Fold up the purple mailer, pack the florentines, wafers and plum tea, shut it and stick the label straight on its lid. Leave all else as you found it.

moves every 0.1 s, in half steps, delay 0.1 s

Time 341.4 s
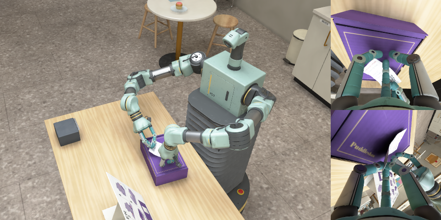C541 R496802520549567444544426450000t500488646i504500646m493504647e473778622 L512810501490598518450510414017t500516647i514491646m486492647e581727468

Li503501501
Lt500502500
R503496501
R504490500
R507480500 Lt500501501
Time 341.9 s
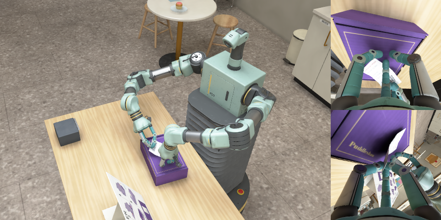C541 R496801520549567444544426450000t500488646i504500646m493504647e473778622 L512810501490598518450510414017t500518646i514491646m486492647e581727468

R512472500
R513470499 Li503500502
hold
R504488500
R503496501
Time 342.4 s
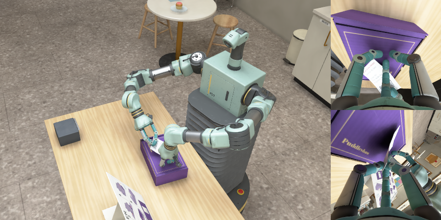C541 R497797520549567444544426450000t500488646i504500646m493504647e472776621 L512810501490598518450510414017t500517647i514492647m486492647e581727468

Li504500501
hold
hold
R503490501
R503482501 L503500501t500501500
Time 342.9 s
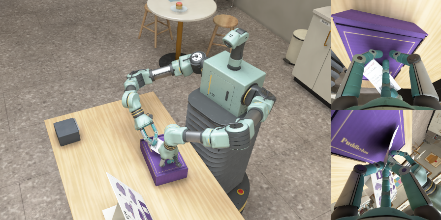C541 R498797520549567444544426450000t500488646i504500646m493504647e472776621 L512810501490598518450510414017t500517647i515491646m486492647e581727468

R504474500 L503494501
R505474497500498500500 L504484502500502500500
R509480492497490499500 L511466503504504502500
R514488488495478499500 L518448508507508505500t500499500i500499500
R519496485493470500500 L526438508510510506500i498500499
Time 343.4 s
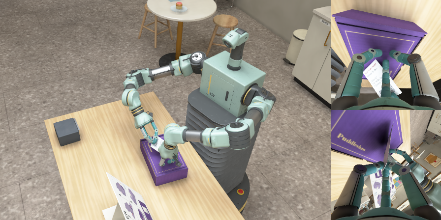C541 R498793519551566445545425452000t500488646i504500646m493504647e471774619 L513807502490598519449511415020t500518647i518492647m486492647e583725467

R521498481491466501500 L527436510510512506500
R521498481491468501500 L527438507510512506500
R521498481490468499500 L524440509510510506500i499500500
R520498482490468499500 L518458508508508502500
R519500485492468498500
